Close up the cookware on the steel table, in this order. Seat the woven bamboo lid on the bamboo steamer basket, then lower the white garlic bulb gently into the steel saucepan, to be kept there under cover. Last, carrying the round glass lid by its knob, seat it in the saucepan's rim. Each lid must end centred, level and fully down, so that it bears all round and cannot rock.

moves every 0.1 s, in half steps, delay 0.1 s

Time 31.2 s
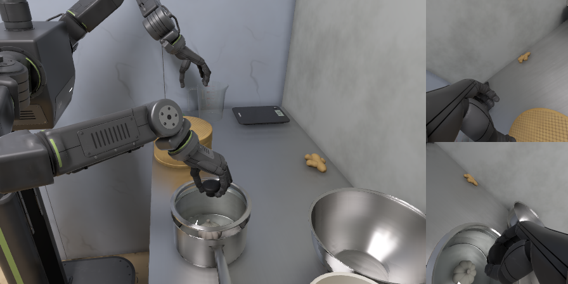C529 R501603387501600502599499515022t512523604i517558605m503557605r489552602l477554592e421556332 L488578485500600500405500468060t512497604i518425605m503425606r490424602l477425591e430509542

R497520501
R497516501
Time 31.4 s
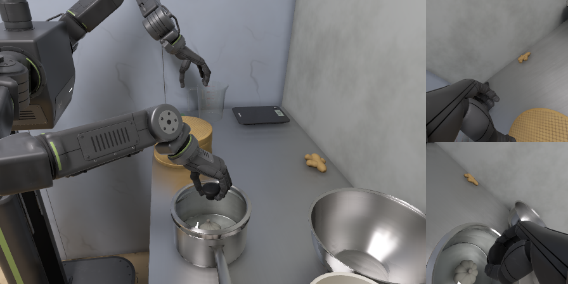C529 R501606386501600502599498515022t512523604i517558605m503557605r489552602l477554592e421556332 L488578485500600500405500468060t512497604i518425605m503425606r490424602l477425591e430509542

R496514502t500521493i500486496m501491497
R496508502t500507498i500495499m500497499r500499500
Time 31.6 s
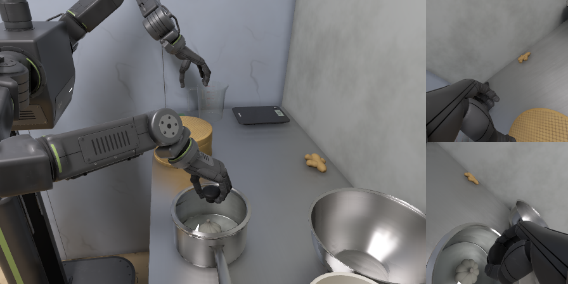C529 R501607386501600502599498515022t512523604i517558605m503557605r489552602l477554592e421556332 L488578485500600500405500468060t512497604i518425605m503425606r490424602l477425591e430509542

Rt500499500i500501500m500501500r500501500l500501500
Rt500499500i499501500r500502500l500502500
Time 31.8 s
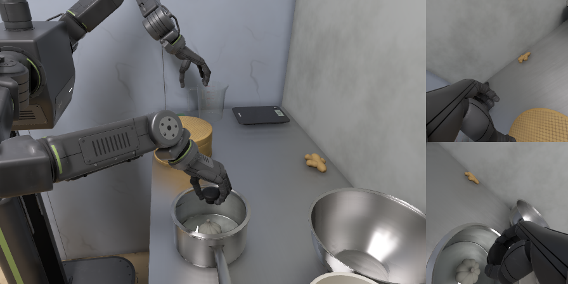C529 R501608386501600502599498515023t512522604i518558605m503557605r489552602l477554592e421557332 L488578485500600500405500468060t512497604i518425605m503425606r490424602l477425591e430509542

Rt500499500i499502500m500502500r500503500l500503500
Rt500499500i500502500m500503500r500503500l500503500
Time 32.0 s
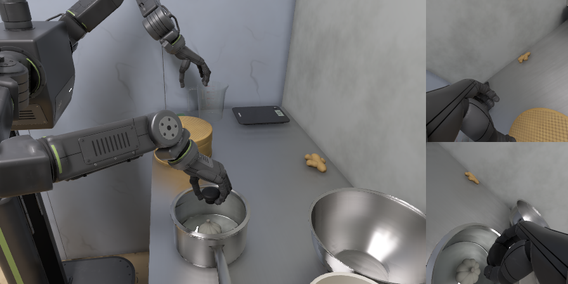C529 R501608387501600502599498515026t512521604i517560605m503558605r489554602l477555592e421557332 L488578485500600500405500468060t512497604i518425605m503425606r490424602l477425591e431509542

Rt500494500i500506500m500507500r500507500l500507500
Rt501487500i500513500m500514500r500514500l500514500
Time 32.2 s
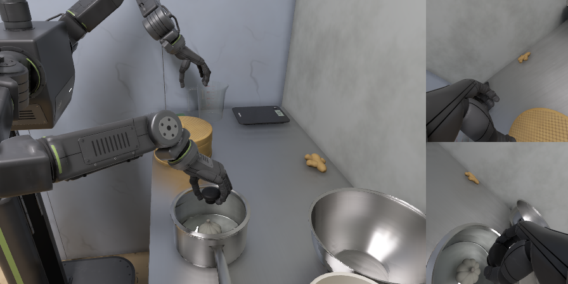C529 R501608387501600502599498515028t512520604i517560605m503559604r489556602l477557592e421557332 L488578485500600500405500468060t512497604i518425605m503425606r490424602l477425591e431509541

Rt501485500i500519499m501518500r500514500l499517500
Rt500490500i500510500m501517500r500512500l500512499
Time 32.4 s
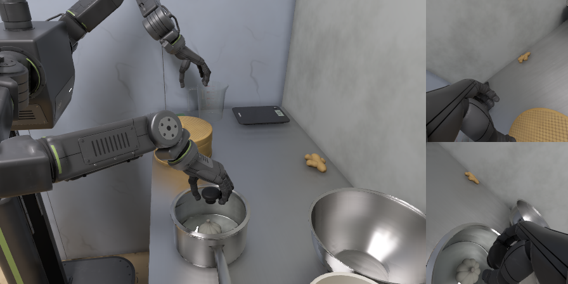C529 R501608386501600502599498515044t513512604i517569605m503567604r489564602l476566592e421557332 L488578485500600500405500468060t512497604i518425605m503425606r490424602l477425591e431509541

Ri500501500m501504500l501505499
Rm500497501
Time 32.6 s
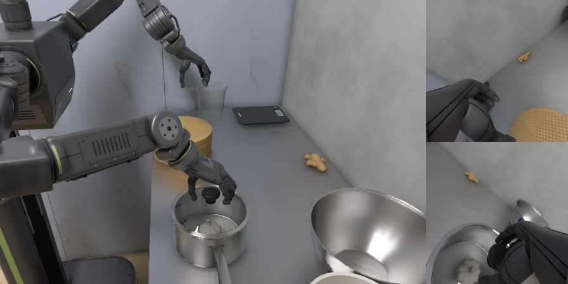C529 R501608386501600502599498515059t513506604i517577605m504578605r489571602l476574592e421557332 L488578485500600500405500468060t512497604i518425605m503425606r490424602l477425591e431509541

hold
hold
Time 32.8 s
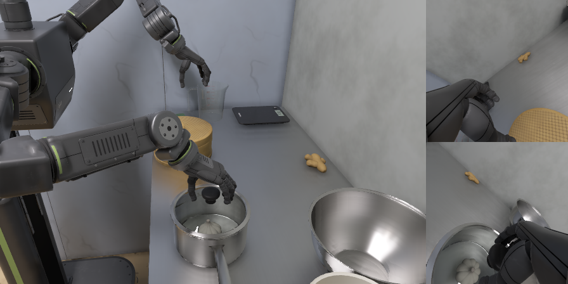C529 R501608386501600502599498515057t512505604i517574605m504575605r489573602l477575591e421557332 L488578485500600500405500468060t512497604i518425605m503425606r490424602l477425591e431509541

hold
R497472501t500498501i500502501m500501500r500503500
R496444502t500493501i500507501m500507500r500508500l500505499
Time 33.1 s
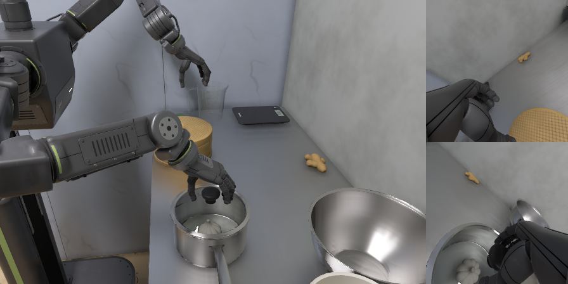C529 R501608386501600502599498515056t512505604i517573605m503574606r489573602l477575591e421557332 L488578485500600500405500468060t512497604i518425605m503425606r490424602l477425591e431509541

R489410503t501488500i500509501m500513500r501511500l500509497
R478390505t501489499i500510499m500512500r501510500l500510496
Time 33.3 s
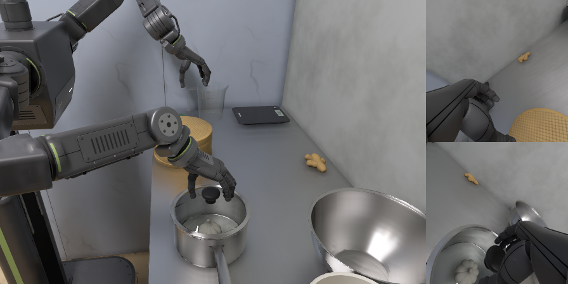C529 R501605386502600502599498515061t512502605i517577606m503576606r489576602l477576591e420556332 L488578485500600500405500468060t512497604i518425605m503425606r490424602l477425591e431509541

R455384508i500507499r500507500l500507497
R433390511
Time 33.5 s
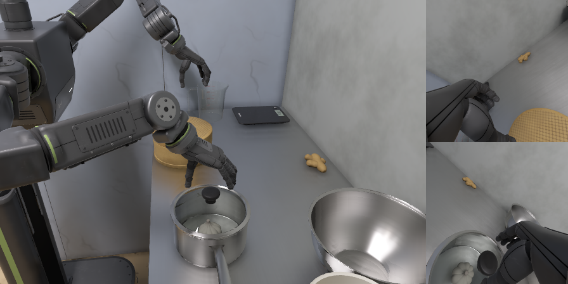C529 R500596387502600502599498515078t513494604i517584606m503585606r490584603l477583589e420555332 L488578485500600500405500468060t512497604i518425605m503425606r490424602l477425591e431509541

R423410512
R426432511
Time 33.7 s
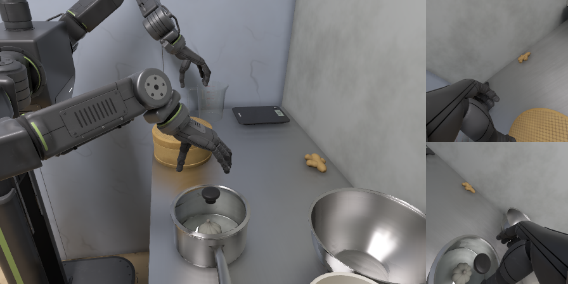C529 R496587387502600502599498515081t513492604i517586605m503587606r489587603l477585587e417553331 L488578485500600500405500468060t512497604i518425605m503425606r490424602l477425591e431509541

R448460508
hold
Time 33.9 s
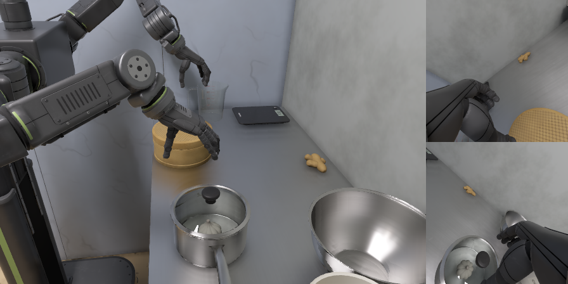C529 R490580388502600502599497515081t513492604i517587605m503587606r489587603l477585587e414552330 L488578485500600500405500468060t512497604i518425605m503425606r490424602l477425591e431509541

hold
R496498502
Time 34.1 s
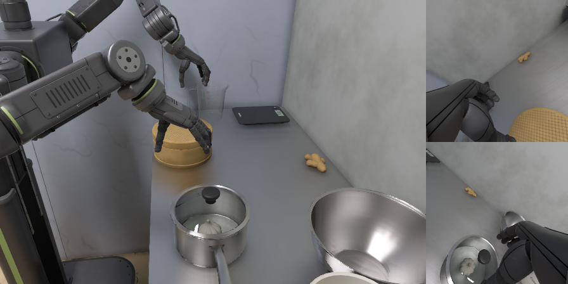C529 R487578389502600502599498515081t513491604i517587605m503587606r489587603l477585587e413552330 L488578485500600500405500468060t512497604i518425605m503425606r490424602l477425591e431509541

R496498502
hold
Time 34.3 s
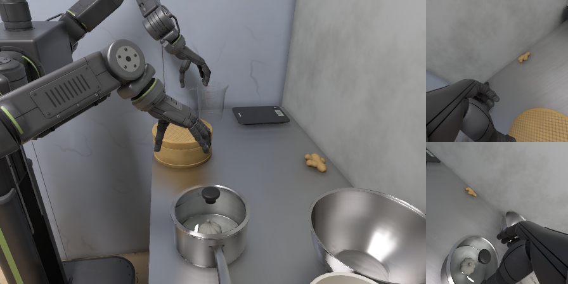C529 R487578389502600502599498515081t513491604i517587605m503587606r489587603l477585587e413552330 L488578485500600500405500468060t512497604i518425605m503425606r490424602l477425591e431509541

hold
hold
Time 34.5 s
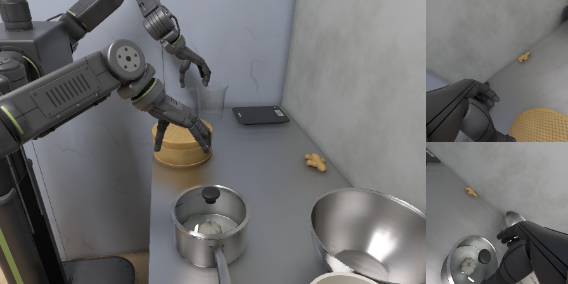C529 R486578389501600502599498515081t513491604i517587605m503587606r489587603l477585587e413551330 L488578485500600500405500468060t512497604i518425605m503425606r490424602l477425591e431509541

hold
hold
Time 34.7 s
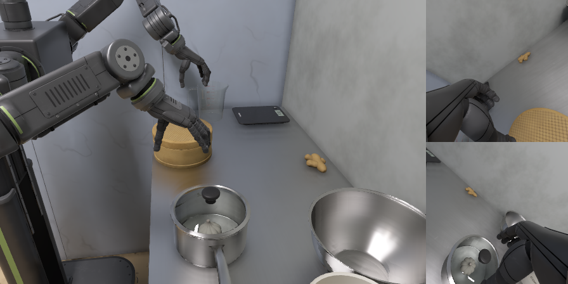C529 R486578389501600502599498515081t513491604i517587605m503587606r489587603l477585587e413551330 L488578485500600500405500468060t512497604i518425605m503425606r490424602l477425591e431509541

hold
hold
